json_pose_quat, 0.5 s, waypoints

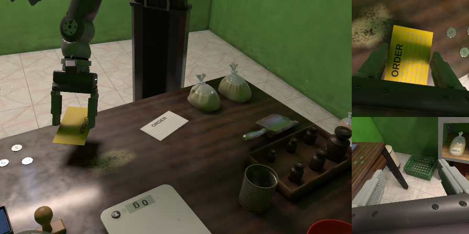R 262 -342 224, 91 -18 -37, -23 -97 -8, 94. L 620 65 73, 46 13 -88, 27 -96 -1, 76. Camera 1174 483 568, -79 -23 -58, -32 95 6
{"right": {"position": [0.262, -0.342, 0.224], "rotation": [0.030, 0.818, -0.117, 0.562], "gripper": 0.094}, "left": {"position": [0.620, 0.065, 0.073], "rotation": [0.037, -0.960, -0.131, -0.245], "gripper": 0.076}}

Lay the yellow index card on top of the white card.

{"right": {"rotation": [0.031, 0.818, -0.117, 0.562]}, "left": {"position": [0.550, 0.175, 0.099], "rotation": [-0.014, -0.974, 0.105, -0.200], "gripper": 0.075}}
